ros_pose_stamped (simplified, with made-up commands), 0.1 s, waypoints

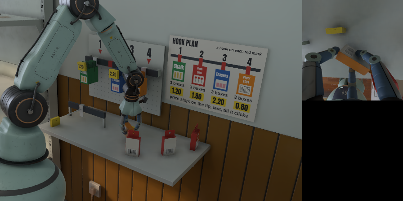R 397 -115 65, 11 12 -99, -59 -79 -16, 40, tips 0 -45 147, 17 7 150, -19 8 151. Base. Camera -575 -799 626, 81 48 -34, 53 -85 6
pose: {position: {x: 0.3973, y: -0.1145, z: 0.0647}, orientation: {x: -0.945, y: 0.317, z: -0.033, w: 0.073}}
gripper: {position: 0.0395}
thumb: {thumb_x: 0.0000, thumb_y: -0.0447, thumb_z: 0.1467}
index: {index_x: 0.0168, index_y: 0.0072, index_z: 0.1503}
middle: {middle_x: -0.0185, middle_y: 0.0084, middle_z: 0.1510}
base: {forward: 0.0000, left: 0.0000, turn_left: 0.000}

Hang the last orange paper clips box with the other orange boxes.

pose: {position: {x: 0.3755, y: -0.0997, z: 0.0641}, orientation: {x: -0.998, y: 0.005, z: -0.007, w: 0.067}}
gripper: {position: 0.0244}
thumb: {thumb_x: 0.0000, thumb_y: -0.0446, thumb_z: 0.1463}
index: {index_x: 0.0063, index_y: 0.0055, index_z: 0.1468}
middle: {middle_x: -0.0076, middle_y: 0.0069, middle_z: 0.1477}
base: {forward: -0.0001, left: 0.0001, turn_left: 0.000}
